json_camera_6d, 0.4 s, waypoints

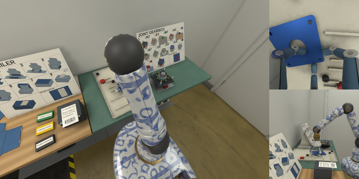R -81 -13 769, 5 60 80, -100 6 3, 47, tips 0 -32 135, 27 16 133, -27 16 133. Base. Camera 613, 0 -60 -80
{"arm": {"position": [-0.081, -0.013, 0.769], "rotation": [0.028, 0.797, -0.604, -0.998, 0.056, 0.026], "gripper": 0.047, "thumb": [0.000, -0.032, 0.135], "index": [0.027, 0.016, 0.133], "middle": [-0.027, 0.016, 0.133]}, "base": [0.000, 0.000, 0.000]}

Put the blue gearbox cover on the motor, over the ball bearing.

{"arm": {"position": [-0.081, -0.016, 0.766], "rotation": [0.029, 0.776, -0.630, -0.999, 0.032, -0.008], "gripper": 0.032, "thumb": [0.000, -0.028, 0.134], "index": [0.022, 0.012, 0.130], "middle": [-0.020, 0.012, 0.130]}, "base": [0.000, 0.000, 0.000]}
